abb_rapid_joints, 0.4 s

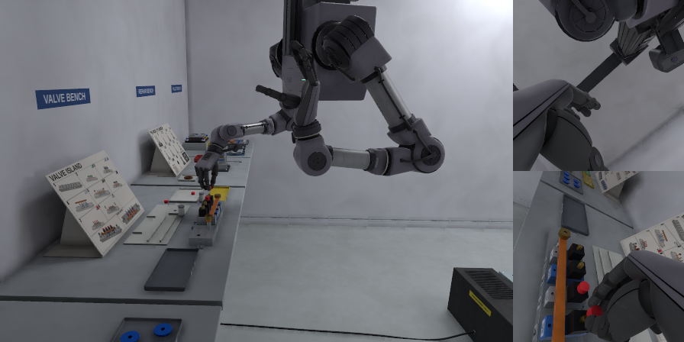R joints -29 38 121 50 -53 -30, 314 -326 132, 0 0 -100, 74 67 0, 9, tips 15 33 124, 21 57 126, 5 58 125, -12 43 56, -28 40 51. L joints -40 11 137 7 69 5, 244 277 573, 76 -17 62, 61 -13 -78, 96, tips 15 12 123, 26 -105 124, 5 -106 125, -16 -106 122, -40 -102 103. Torso joints 668. Base. Camera 519 1078 545, -27 -93 -24, -96 27 1
T_ROB_R: MoveAbsJ [-29.3,37.8,121.4,50.3,-53.5,-30.1], vmax, fine, tool0;
T_ROB_R: g_MoveTo 9.3;
T_ROB_R: Set_thumb [15.0,33.4,124.1];
T_ROB_R: Set_index [21.3,57.4,125.7];
T_ROB_R: Set_middle [5.0,57.9,125.3];
T_ROB_R: Set_ring [-11.8,42.7,55.5];
T_ROB_R: Set_little [-27.7,39.9,51.0];
T_ROB_L: MoveAbsJ [-40.1,11.3,137.4,7.3,68.9,4.6], vmax, fine, tool0;
T_ROB_L: g_MoveTo 96.0;
T_ROB_L: Set_thumb [15.0,12.0,123.1];
T_ROB_L: Set_index [25.9,-105.5,124.4];
T_ROB_L: Set_middle [5.0,-106.2,125.3];
T_ROB_L: Set_ring [-16.1,-106.3,121.7];
T_ROB_L: Set_little [-39.7,-102.1,103.2];
Set_torso [668.3];
Set_base [0.0,0.0,0.0];

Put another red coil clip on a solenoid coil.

T_ROB_R: MoveAbsJ [-29.3,37.7,119.4,52.9,-51.8,-33.1], vmax, fine, tool0;
T_ROB_R: g_MoveTo 0.0;
T_ROB_R: Set_thumb [16.1,46.1,120.1];
T_ROB_R: Set_index [20.4,50.7,123.5];
T_ROB_R: Set_middle [5.0,52.3,122.6];
T_ROB_R: Set_ring [-11.6,42.2,55.6];
T_ROB_R: Set_little [-27.5,40.0,50.9];
T_ROB_L: MoveAbsJ [-40.1,11.4,137.4,7.4,68.8,4.5], vmax, fine, tool0;
T_ROB_L: Set_thumb [15.0,11.9,123.1];
T_ROB_L: Set_index [25.9,-105.4,124.4];
Set_base [-0.1,0.1,0.0];
